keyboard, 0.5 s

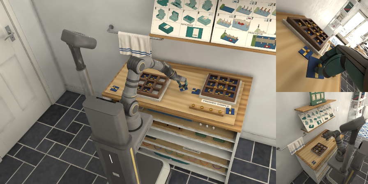R 187 1247 1355, 15 99 6, 92 -12 -36, 7, tips 13 28 104, 17 49 105, 3 47 105. Base. Camera 1341, -7 68 73, 99 11 0

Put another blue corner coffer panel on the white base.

> a84 r2 w82 i5 e19 l1 x7
